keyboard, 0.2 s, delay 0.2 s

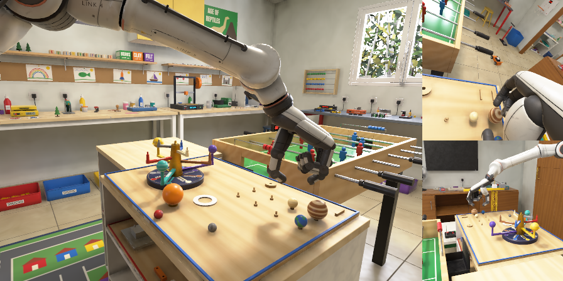R 216 227 592, -5 100 1, 99 5 11, 34, tips 22 28 161, 22 105 163, 9 62 105, -14 57 93, -30 55 85. Base. Camera 1101, 1 21 98, 100 -2 0

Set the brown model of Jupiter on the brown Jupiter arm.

> d9 f5 s7 e1
